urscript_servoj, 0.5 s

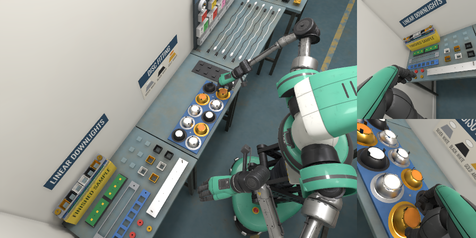R joints 59 114 -96 122 53 -14 35, 313 -467 52, 1 -1 -100, 100 1 1, 30, tips 15 16 125, 15 78 126, 7 44 73, -10 40 65, -22 39 59. L joints 77 62 -36 128 73 -106 53, 412 220 386, 0 0 -100, -100 0 0, 96, tips 15 12 123, 21 -106 124, 4 -106 125, -13 -107 122, -28 -104 102. Torso joints 289. Base. Camera 488 451 1318, 7 -49 -87, -100 -2 -7
servoj([1.0218, 1.9852, -1.6679, 2.1280, 0.9230, -0.2469, 0.6098]) # right
rq_move(176) # right
set_thumb([0.015, 0.016, 0.125]) # right
set_index([0.015, 0.078, 0.126]) # right
set_middle([0.007, 0.044, 0.073]) # right
set_ring([-0.010, 0.040, 0.065]) # right
set_little([-0.022, 0.039, 0.059]) # right
servoj([1.3401, 1.0758, -0.6250, 2.2397, 1.2825, -1.8550, 0.9198]) # left
rq_move(0) # left
set_thumb([0.015, 0.012, 0.123]) # left
set_index([0.021, -0.106, 0.124]) # left
set_middle([0.004, -0.106, 0.125]) # left
set_ring([-0.013, -0.107, 0.122]) # left
set_little([-0.028, -0.104, 0.102]) # left
set_torso([0.289])
set_base([0.000, 0.000, 0.0000])

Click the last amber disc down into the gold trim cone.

servoj([0.9648, 1.9913, -1.6028, 2.1292, 1.0054, -0.2572, 0.5538]) # right
rq_move(205) # right
set_thumb([0.015, 0.025, 0.125]) # right
set_index([0.015, 0.067, 0.126]) # right
set_middle([0.007, 0.044, 0.074]) # right
set_ring([-0.010, 0.040, 0.066]) # right
set_little([-0.021, 0.039, 0.060]) # right
